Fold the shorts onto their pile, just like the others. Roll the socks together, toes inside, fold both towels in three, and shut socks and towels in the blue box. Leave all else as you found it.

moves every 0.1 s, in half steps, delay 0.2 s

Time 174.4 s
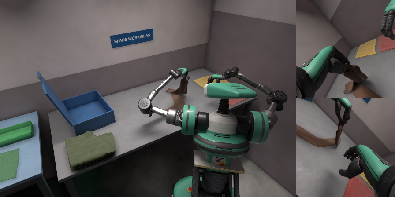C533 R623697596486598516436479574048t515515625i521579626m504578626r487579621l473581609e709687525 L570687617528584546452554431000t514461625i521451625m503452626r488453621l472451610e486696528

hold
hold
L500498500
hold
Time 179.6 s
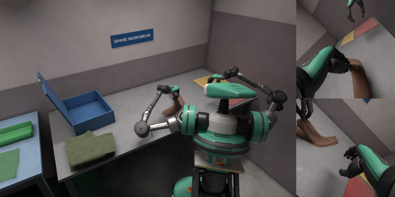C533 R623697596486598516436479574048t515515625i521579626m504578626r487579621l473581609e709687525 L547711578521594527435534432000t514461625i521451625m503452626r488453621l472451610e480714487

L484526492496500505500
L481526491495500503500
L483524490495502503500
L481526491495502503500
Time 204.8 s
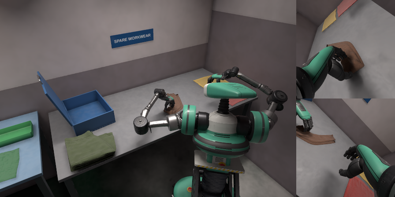C533 R623697596486598516436479574048t515515625i521579626m504578626r487579621l473581609e709687525 L536737581498600501424499436056t515489624i521418626m504418625r488418622l472415609e479706494

L511522509
L506520505e498508501
L503512500
hold
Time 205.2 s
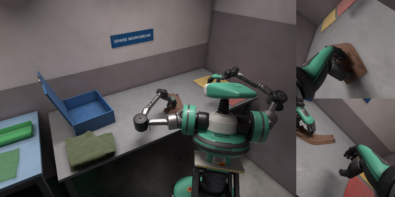C533 R623697596486598516436479574048t515515625i521579626m504578626r487579621l473581609e709687525 L539741583498600501424499435056t515489624i521418626m504418625r488418622l472415609e479705497

L500500500
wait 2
L498500497
L494500495
L490500493
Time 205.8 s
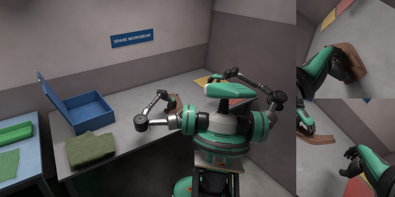C533 R623697596486598516436479574048t515515625i521579626m504578626r487579621l473581609e709687525 L539742583498600502424499436056t515489624i521418626m504418625r488418622l472415609e479706497

L487498489503502500500
L485498486
L485498486
L483500487
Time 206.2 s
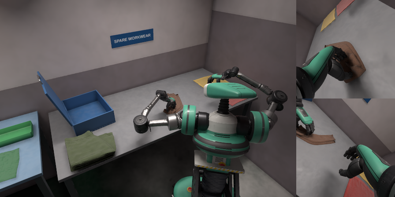C533 R623698596486598516436479574048t515515625i521579626m504578626r487579621l473581609e709687525 L537742581498600503423500436056t515489624i521418626m504418625r488418622l472415609e479706493

L483500487
L482500486
L482498486
L485498486
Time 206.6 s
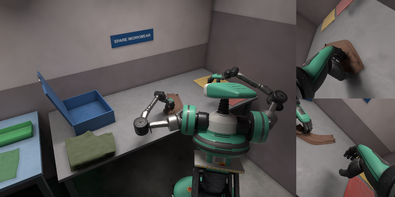C533 R623698596486598516436479574048t515515625i521579626m504578626r487579621l473581609e709687525 L533742579498600503423500436056t515489624i521418626m504418625r488418622l472415609e479707489

L487498489
L489500491
L490500493
hold
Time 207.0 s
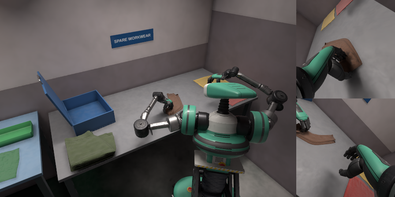C533 R623697596486598516436479574048t515515625i521579626m504578626r487579621l473581609e709687525 L530742576498600503423500436056t515489624i521418626m504418625r488418622l472415609e480708486

hold
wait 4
L500500500502500499500
hold
L499500498503500498500
